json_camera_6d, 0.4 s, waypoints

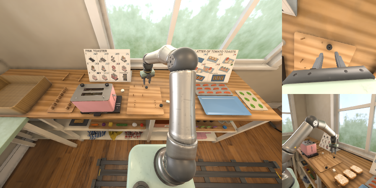R 52 -101 830, 0 64 77, 95 -24 20, 38. Base. Camera 1481, 0 -64 -77
{"arm": {"position": [0.052, -0.101, 0.830], "rotation": [-0.312, -0.727, 0.612, 0.950, -0.241, 0.197], "gripper": 0.038}, "base": [0.000, 0.000, 0.000]}

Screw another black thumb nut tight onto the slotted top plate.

{"arm": {"position": [0.051, -0.102, 0.841], "rotation": [-0.490, -0.669, 0.559, 0.872, -0.376, 0.314], "gripper": 0.038}, "base": [0.000, 0.000, 0.000]}
